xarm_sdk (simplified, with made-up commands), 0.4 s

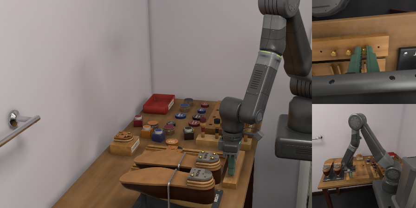R 302 335 45, 0 0 -100, 0 100 0, 9. Base. Camera 128 1652 783, 30 -89 -35, -95 -30 -4
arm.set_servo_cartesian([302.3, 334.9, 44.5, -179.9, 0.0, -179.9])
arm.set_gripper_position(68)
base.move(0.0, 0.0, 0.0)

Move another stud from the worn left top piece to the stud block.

arm.set_servo_cartesian([302.3, 334.9, 44.6, -180.0, 0.0, -179.9])
arm.set_gripper_position(184)
